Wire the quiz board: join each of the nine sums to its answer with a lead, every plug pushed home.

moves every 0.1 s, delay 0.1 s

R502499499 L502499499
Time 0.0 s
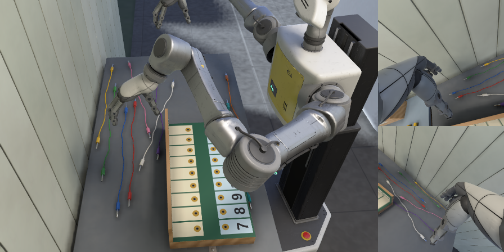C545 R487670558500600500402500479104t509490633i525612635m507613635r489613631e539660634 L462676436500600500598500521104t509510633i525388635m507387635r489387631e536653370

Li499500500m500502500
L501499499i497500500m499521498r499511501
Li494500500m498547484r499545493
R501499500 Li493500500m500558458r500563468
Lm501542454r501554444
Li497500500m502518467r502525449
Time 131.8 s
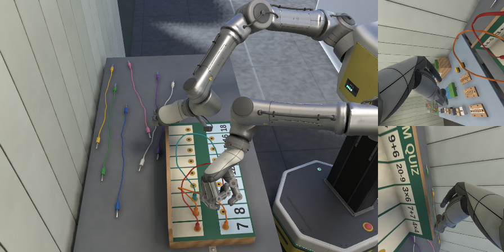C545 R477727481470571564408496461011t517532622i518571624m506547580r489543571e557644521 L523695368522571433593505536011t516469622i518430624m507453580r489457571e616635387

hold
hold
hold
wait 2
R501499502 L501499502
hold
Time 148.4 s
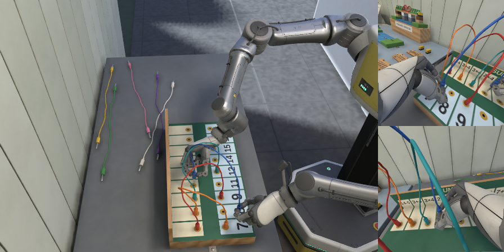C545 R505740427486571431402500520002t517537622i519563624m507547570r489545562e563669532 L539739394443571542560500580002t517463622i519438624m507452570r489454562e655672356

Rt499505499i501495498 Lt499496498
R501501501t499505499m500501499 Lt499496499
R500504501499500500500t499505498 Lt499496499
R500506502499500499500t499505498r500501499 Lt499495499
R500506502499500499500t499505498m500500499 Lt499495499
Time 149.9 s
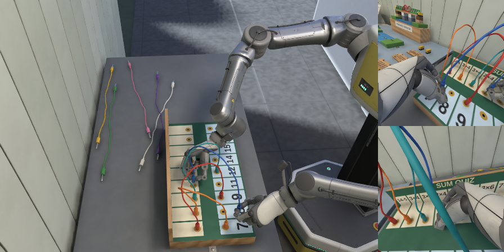C545 R504746427487570430402502520002t518537622i519563624m507548569r489546561e564674531 L539739394443571542560500580001t517463622i519438624m507452570r489454562e655672356

Rt499505499 Lt500496498
Rt498505499 Lt499496499
Rt499506498i501494498 Lt499495499
R501501501t499509497i502491496
R501503501t499509497
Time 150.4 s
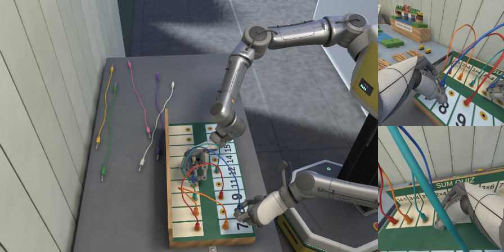C545 R504746427487570430402502520002t517537622i519562624m507548569r489546561e564674531 L539739394443571542560500580002t517463622i519438624m507452570r489454562e655672356

R501503501t499510496i502490495m500500499r500500499
R500503502t499510497
R501503501t499512496i501489495
R502503501t500514495i502487494
R501504500t500516494i502485493
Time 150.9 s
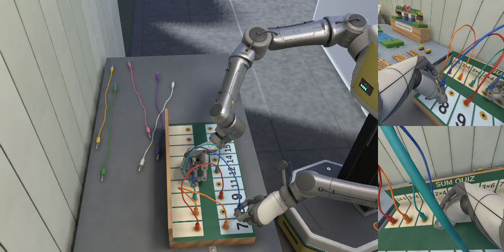C545 R504747427487570430402502520001t518538622i519562623m507548568r489546560e564675531 L539739394443571542560500580001t517463622i519438624m507452570r489454562e655672356

R500504501t500518493i502483491
R500504501t500520492i502482490
Rt501521491i502481489
Rt501522491
Rt501522491
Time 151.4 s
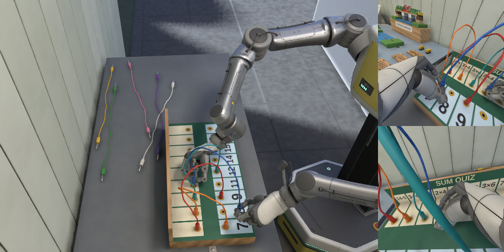C545 R504748427487570430402502520001t517537622i519561623m507548568r489546560e564676531 L539739394443571542560500580001t517463622i519438624m507452570r489454562e655672356

Rt501522490
Rt502522490i504482490
Rt502522490
Rt502522490
Rt502527487i505477486
Rt504537478i507469476 L501499501
Rt505538477i508468475
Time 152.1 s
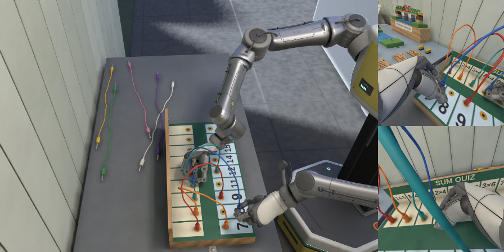C545 R504749427487570430402502520001t517537622i519561623m507548568r489546560e564676531 L539739394443571542560500580001t517463622i519438624m507452570r489454562e655672356

R501503501t505539476i508467474
R501505500t505538477
R501508500t505538477
R501510500t505538477
R500513499t505538477
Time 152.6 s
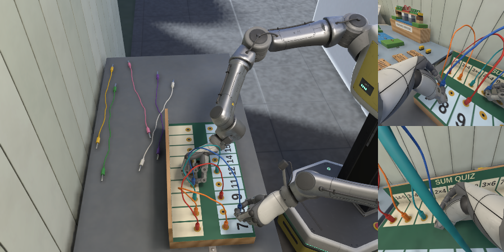C545 R504750427487570429402502520000t518539622i519562623m507548568r489546560e564677530 L540739394443571542560500580001t517463622i519438624m507452570r489454562e655672356

R500515499t505537478i508465473
R500517499t505537478
R500517497t505537478i508466473
Rt505537478
Rt505537478i508467474r500501500
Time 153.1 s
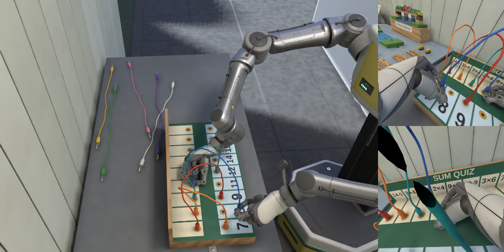C545 R504753428487570430402501520000t518539622i519561622m507548568r489546560e564679530 L540739395443571542560500580001t517463622i519438624m507452570r489454562e654672356

Rt505537477
Rt505537477
R500507497t503528486i505475484
R501503499t501509497i502492497
R501500501t500499500i500501500
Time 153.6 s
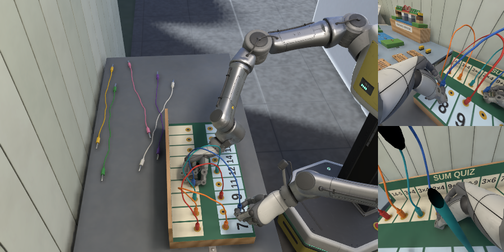C545 R504753428486571431402501520000t518538623i520561622m507548568r489547559e564679529 L539739394443571542560500580001t517463622i519438624m507452570r489454562e654672356

R501497500
R501495499499499501500t500499500i499502500
R502493498t500499500
R502492498500499501500t499497500i499503500r500499500
R502492499t499496500i499504500
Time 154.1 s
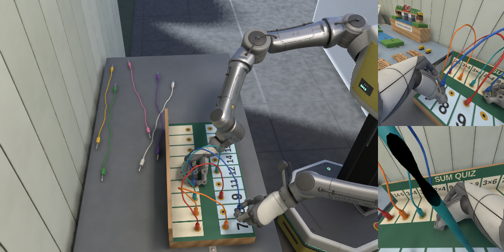C545 R504751427487571430402500519004t517536623i519564623m507548568r489547560e564677530 L539739394443571542560500580001t517463622i519438624m507452570r489454562e655672356

R502493499500499501500
Rt500499500i500501500
R501498501m500499505r500499504
Ri500501501m500499506r500497507
Rm500500506r500498509
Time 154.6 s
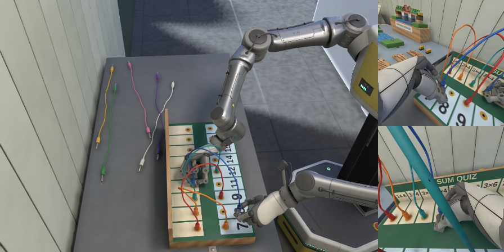C545 R504750427487571430402500518008t517533623i518567623m507547572r489544563e564676530 L539739394443571542560500580001t517463622i519438624m507452570r489454562e655672356

Rt501503500i500500501m500500508r500499508
Rt501506500i500496501m500500507
hold
Rt501506500i500495500
Rt500502499i500498499
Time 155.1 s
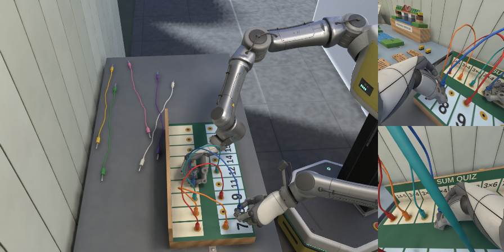C545 R505750427487570430402500518002t518538623i518565625m507547580r489543571e564676530 L539739394443571542560500580001t517463622i519438624m507452570r489454562e655672356

Rt502517493i504483491m500500498r500500498
Rt504530484i507471480m500500496r500500497
Rt505538477i507465472r500500497
Rt505538477m500500497r500500497
R500501501t506539476m500500497r500500497
R500504501t506538476m500500497r500500497
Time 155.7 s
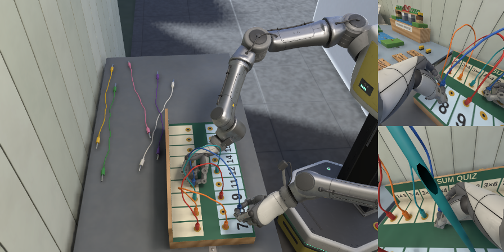C545 R505750427487570430402500518000t518540622i519563623m507547575r489544567e564676530 L539739394443571542560500580001t517463622i519438624m507452570r489454562e655672356

R500507502t506538477m500500497r500501497
R500511502t506537477m500500497r500501497
R499514502t505537478m500500497r500501497
R499515502t505536478m500500497r500501497
Rt505536478i507465475m500501497
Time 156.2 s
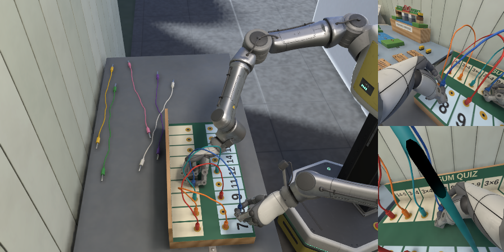C545 R505752426487570430402500518000t518541621i520564622m507547570r489545562e564678529 L540739394443571542560500580001t517463622i519438624m507452570r489454562e655672356

R499511502t505537478r500501498
Rt505536478m500501498r500501499
Rt505536478r500501499
R499510502t503527487i505473485 L499499501
R500505502t501508497i501491497m500500501 L500495502500498500500
R501501501t500499500i500500501r500499501 L500489503500496500500
R502500501i500501500 L501483504500493500500
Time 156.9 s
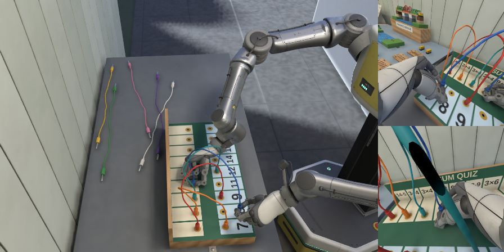C545 R505752426487570430402500518000t518540621i519564622m507548568r489546560e564678529 L540738394443571541558500581001t517463622i519438624m507452570r489454562e654671356

R502500502i500502500 L502478506500491500500
R503498507t500499500 L504475510500489500500t500495498e490490506
R503495512t500497500i500503500e498493507 L505478514499487500500t500494498i501506497m500500499r500500499e485491509
R503490518500498500500t500496500i500504500e497489515 L505496517499486500500t500493498i501507497m500499499e478502513
R502485522500496500500t499496500m500499502r500500501 L504515517500485500500t500492497i501508496m500499498r500499498
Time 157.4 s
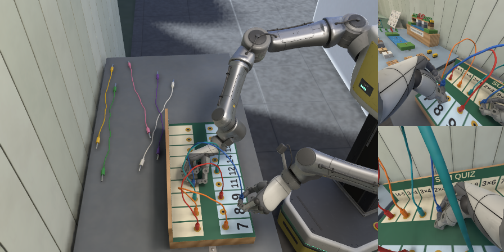C545 R506751429487571430402499518005t518537621i519568623m507548569r489545561e563675534 L541727398435571529541500591001t518463622i519438624m507452570r489454562e649667359

R500480520500493499500t499496500i499501500m500499506r500499505 L500525513500486500500t500491497
R499479516500490499500t499497501i499500501m500498508r500499506 L495525507499489500500t500490497i501509496
R498481510500490500500m500499507r500499506 L490519503499492500500t500492498i501508497
R498484505500492500500t500498501m500500505r500499505 L486512502500495500500t500493497i501507497
R499490502500494500500m500501503r500499504 L487505501t500494498i501506498
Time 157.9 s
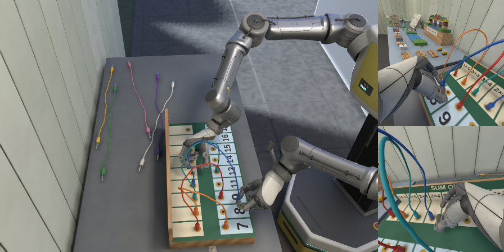C545 R505741437497571429400500504010t517532622i518570624m507546577r489544568e562666543 L538739402431571515521500598001t518462622i519438624m507451568r489453560e639676367

R499492501500496500500m500501502 L491501500t500495498i501505498
R501495501500497500500 L494499500t500496498i501504498
R501496502m500500501 L497498500t500496499m500500501r500501501
L499498501t500496499
R502499501 L500499501t500495499m500501502r500501502
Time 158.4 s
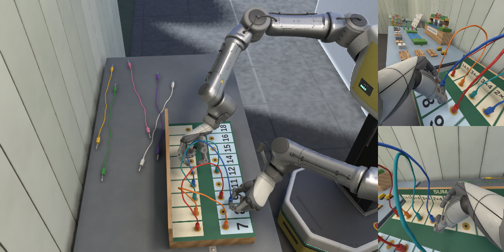C545 R504738438501571429400500498011t516531622i518570624m507547580r489543571e563663543 L533740401431571514520500598002t517463622i519438624m507451568r489454561e637677368

hold
hold
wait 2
Lt500496498
R502500501 Lt500496498
R503500500 Lt500496498
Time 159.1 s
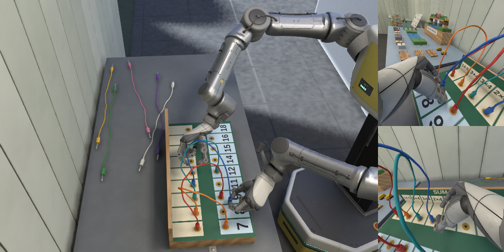C545 R504738438501571429400500498011t516531622i518570624m507547580r489543571e563663543 L533740402431571514520500598001t517463622i519438624m507452570r489454562e637677368

R503500500 Lt500495499
Lt500495499
hold
hold
L499500500t500495498
L496502500500500501500t500495498i501505498r500500499
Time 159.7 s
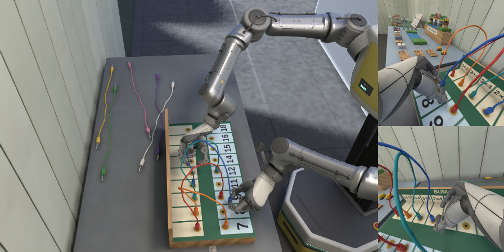C545 R505738437501571429400500498011t516531622i518570624m507547580r489543571e563663543 L533740402431571514520500598001t517463622i519438624m507452570r489454562e637677368

L495504500t500495498m500499499
L494504500501500501500t500495498
L494503500t500495499
L495503499500500502500t500495499r500499500
L497503500t500495499
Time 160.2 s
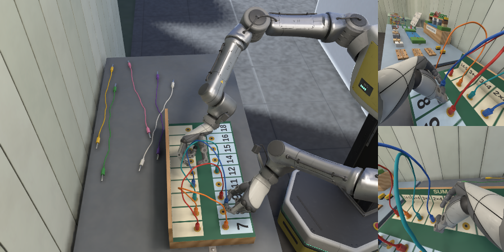C545 R505738437501571429400500498011t516531622i518570624m507547580r489543571e563663543 L529742401430570515520499598002t518463622i519438624m507451569r489454561e635679370

L499503500t500495498
L500503500t500495498
L501504501
L501504501
L501503500
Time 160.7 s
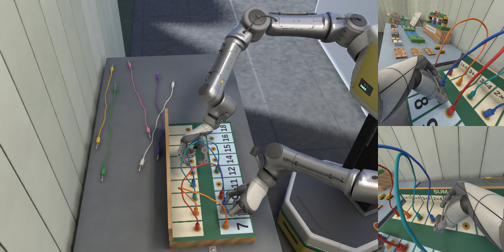C545 R505738437501571429400500498011t516531622i518570624m507547580r489543571e563663543 L529745401429569515520500598002t518463622i519438624m507451569r489454561e635681371

L501502500
hold
L501500501
hold
hold
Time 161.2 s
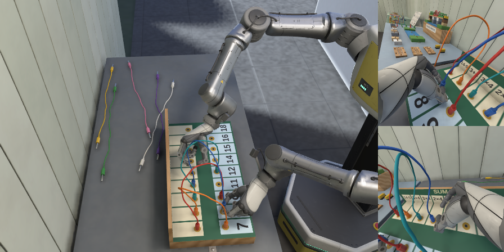C545 R505738437501571429400500498011t516531622i518570624m507547580r489543571e563663543 L529746401429569515520500598002t518463622i519438624m507451569r489454561e634682371

L501499500
L501501500t500492498i501508497
L501503500t500491497i501509496m500500499r500500499
L501503500t500490497
L501503500t500490497i501509496
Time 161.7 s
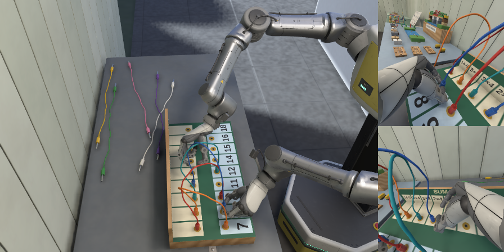C545 R505738437501571429400500498011t516531622i518570624m507547580r489543571e563663543 L529747401429569515520500598001t518462622i519438624m507451568r489454561e634682371

L500504501t501488496i502511495
L501504502t501485494i503513493
L501504501t501483493i503515492
L501504500t501481492i503517491
L500503500t502479492i503518490
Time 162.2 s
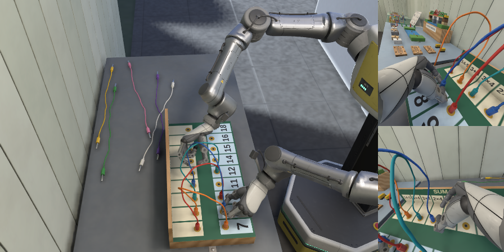C545 R505738437501571429400500498011t516531622i518570624m507547580r489543571e563663543 L529748401429569515520500598001t518462622i519439623m507451568r489454561e634683371

L500502500t502478491i504519489
Lt502478490i504519489
Lt502478490
Lt502478490
Lt503474488i505523486
Lt505463479i508532476
Lt505462477i508533474
L500504501t505462477
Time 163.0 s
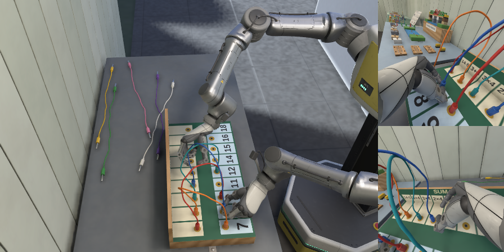C545 R505738437501571429400500498011t516531622i518570624m507547580r489543571e563663543 L528748401429569515520500598001t518462622i519439623m507451568r489454561e634683371

L500506500t505462477i508534473
L499509500t505462477
L499510500t505462477
L499513500t505463477
L498515500t505463478i508535472
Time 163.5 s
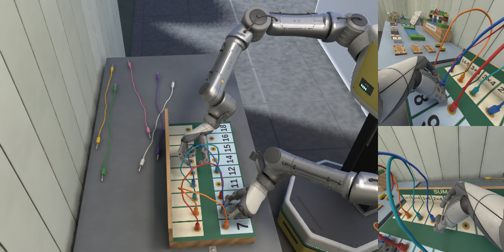C545 R505738438501571429400500498011t516531622i518570624m507547580r489543571e563663543 L529750401429568515520500598001t518461622i519438623m507451568r489454561e634685372

R500501500 L498517500t505463478
L498513500t505463479i508535473
L498512500t505463479
L498511500500500499500t505464479
Lt505464479
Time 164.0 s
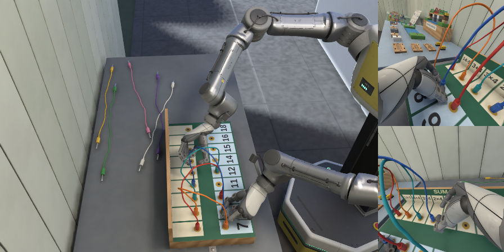C545 R505738438501571429400500498011t516531622i518570624m507547580r489543571e563663543 L529752402429568515520500598000t518461621i519437623m507451568r489454561e634686372

Lt505464479
Lt503472486i506529482
R500500502502499500500 L499506500t501490497i502511496
R499499504504499501500 L501501501t500501500i500500501
R499497506506499502500 L501500501i500499500
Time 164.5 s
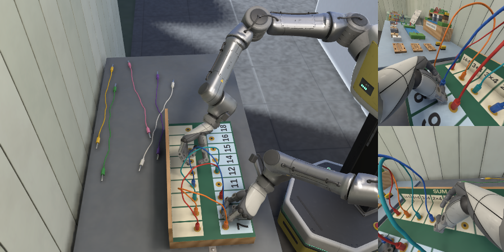C545 R504738439501573431400499497011t516531622i518570624m507547580r489543571e563661542 L529752401429569515520499598001t518461621i520437623m507451568r489454561e634686372

R500495509508499502500e503483491 L502500501t500501500
R500493512510499502500 L507498500t500501500i500498500
R500493513512498503500 L514497498t499503500i499497500
R499494514514498503500 L523496497t499504500i499496500m500500501r500500501
R499494514514498503500 L531495495t499504500m500501505r500502505
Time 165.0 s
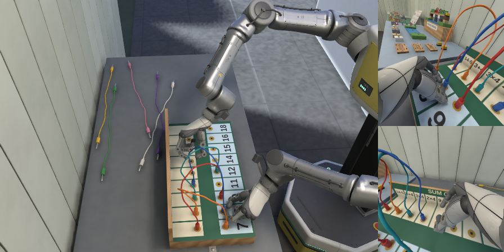C545 R503736445500585447400496494011t516531622i518570624m507547580r489543571e565651540 L534752400429569515520500598006t517465621i519433623m507451568r489454561e637685368

R499495514514498503500 L539491492499500499500t499503501i499498501m500502508r500501506
R499495515515498504500 L543485491498502497500t500503501i500498501m500502508r500501506
R499495515515498504500 L539476492495504493500m500500506r500501505
R498494514514498503500 L529469493491506490500i500499500m500500504r501502504
R497495514514498503500 L514465496489507488500r501501503
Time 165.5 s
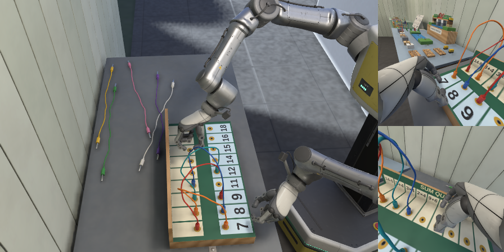C545 R501734454496596472401492489011t516531622i518570624m507547580r489543571e566646538 L554742395436576513526505597011t517468622i518430624m507453578r489456569e650674358

R497495514514498503500 L503465498489507487500
R498496514514498503500 L497465499489508487500r500500501e494466507
R498496515514498503500 L496465499489508487500
R498495515514498504500 L497466500489508487500m500499501
R498495514514498504500 L497466500489508487500
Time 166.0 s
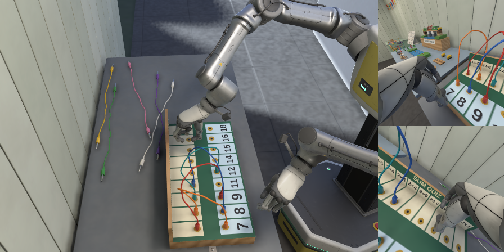C545 R499732463491600497402490482011t516531622i518570624m507547580r489543571e568641535 L554725394457590503542517589011t517469622i518429624m507453580r490457571e649656361

R498495514514498503500 L497466500489507487500
R498495514514498503500 L497466500489507488500
R498496514514498503500 L497467500489508488500
R498496514514498504500 L497467500489508487500
R498496514514498504500 L497467500489507487500
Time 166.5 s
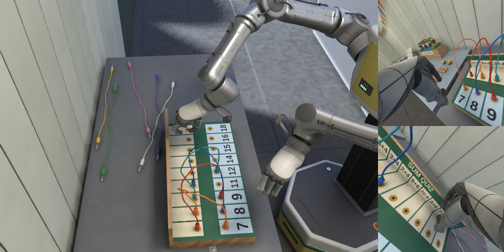C545 R497730471485596523403490476011t516531622i518570624m507547580r489543571e570639530 L553707393479597487559523577011t517469622i518429624m507453580r489457571e647643367

R498496515514498503500e500505493 L497468500489507488500
R497497515514498503500e499507494 L497469500489508488500
R498497515514498503500 L495470499489508488500
R498497515514498504500 L494474496489507488500
R498497514514498504500e500507491 L492478493489507488500
